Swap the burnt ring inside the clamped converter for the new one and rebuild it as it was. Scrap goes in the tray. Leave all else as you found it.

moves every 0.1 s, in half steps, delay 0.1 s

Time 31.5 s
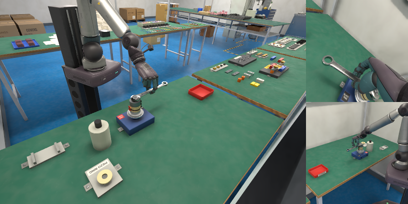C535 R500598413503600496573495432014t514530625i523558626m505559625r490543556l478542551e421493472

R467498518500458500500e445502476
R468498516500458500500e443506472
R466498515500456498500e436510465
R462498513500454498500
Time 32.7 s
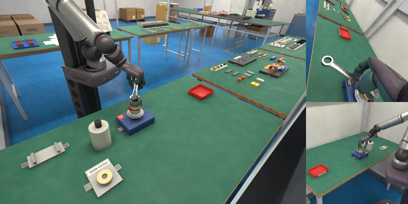C535 R484598419505600499600495499014t514529625i523558626m505559625r490543556l478542551e389501454

hold
hold
hold
R504496499502504498500
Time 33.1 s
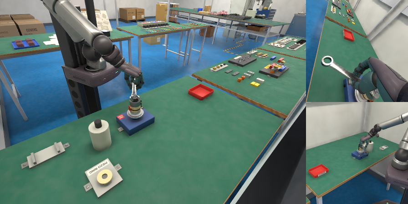C535 R481598419505600499600495508014t514530625i523558626m506559626r490543556l478542551e386503452

R506496499502508498500t502524492i498483493m500490496
R506498501t501522493i498485494m500492496
R501498506500504500500t501520494m500493497
R499498510t501519494i497487495m499494497
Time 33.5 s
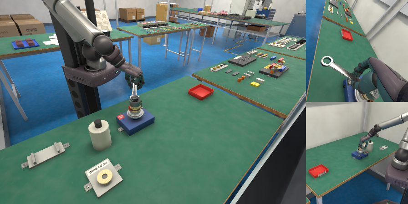C535 R482598419505600500600495504014t514529625i524558625m507559625r490543556l478542551e386503452

R496498516t501518495i498488496
R493498521t501517495i498489496m499495498
R490498527m500495498
R488496531
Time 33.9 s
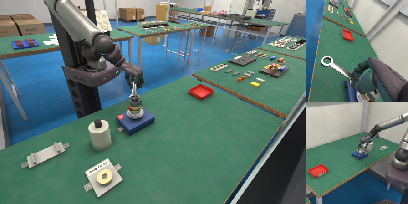C535 R482598421505600500600495504015t514528625i524557626m506559625r490543556l478542551e386502454

R488492531t502516495
R491480523500502500500i498490496
R490468513500504500500t502516496
R486470496500506502500e464510509
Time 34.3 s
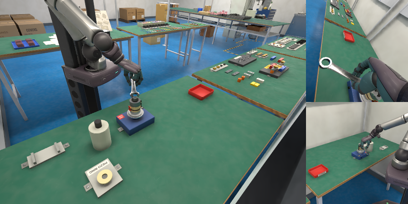C535 R480596426505600500600495503015t513528625i524557625m507559626r490543556l478542551e385501459

R478482485502508502500t503516496e423548459
R472494472502510500500e387592414
R461502458500514500500e371630395
R455508449498516500500e375656396
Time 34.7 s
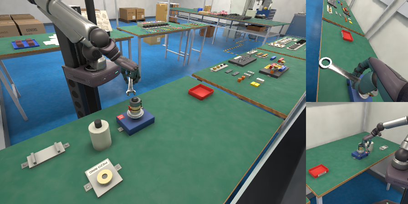C535 R476593424504600501600496499015t513528625i524557625m507559626r490543556l478542551e374507455

R448512440498518500500e386676405
R441516433498520500500e401700415
R434520426498524502500t504516496e419718428
R425524417500526502500e439730445
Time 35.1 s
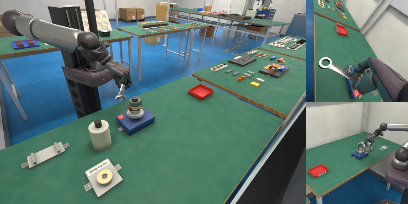C535 R467596413505600500599495489015t513528625i524557625m507559626r490543556l478542551e354535438

R418526410499528504500e461724464
R414526405499530504500
R412528407499530504500e499688494
R410526407499530504500e508668501
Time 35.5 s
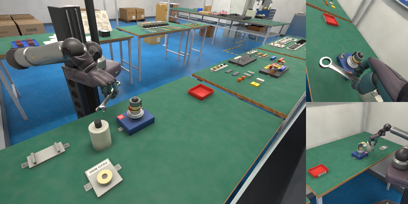C535 R453600398504600499596496472015t514528625i524557625m507559626r490543556l478542551e345573431

R410528407499530504500e520650503
R410528405499528504500e517606510
R410528407499528504500t504516496e517578510
R410528407499528504500e515562510
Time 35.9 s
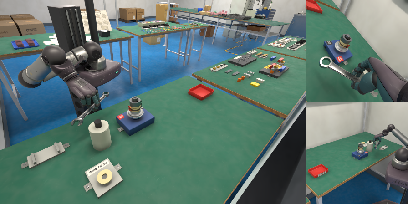C535 R437605382503600499589497455015t514528625i524557625m507559626r490543556l478542551e347599432

R410526407499528504500e515550506
R412524405499528504500e512536504
R412524405500528502500e506516503
R412524407500528502500e500502502
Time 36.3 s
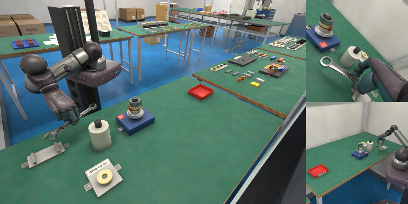C535 R422610365502600500580498440015t515528625i524557625m507559626r490543556l478542551e349609434

R412524407500528502500e498494500
R419526414499526504500e498492498
R430528424499524504500e501492496
R449534446500520502500
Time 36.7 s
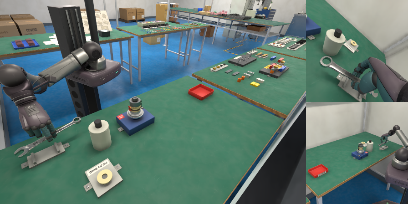C535 R407615350501600500569500428015t515528625i524557625m507559626r490543556l478542551e349609434

R468540465498514502500
R484538484498508502500t504517496
R495530493
Re504514503
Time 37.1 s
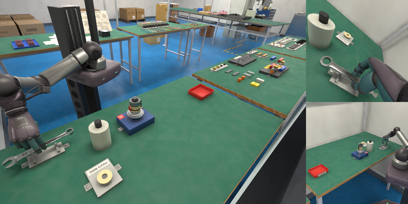C535 R401622343500600500563500423015t515528625i524557625m507559626r490543556l478542551e349610434

hold
R502500502500502500500
R502498502
hold
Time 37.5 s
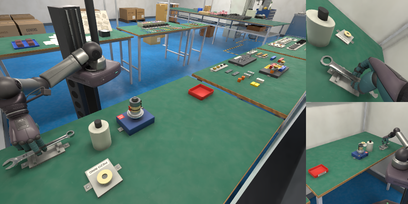C535 R401624343500600500563500422015t515528625i524557625m507559626r490543556l478542551e350612435

hold
hold
hold
R504498503
hold
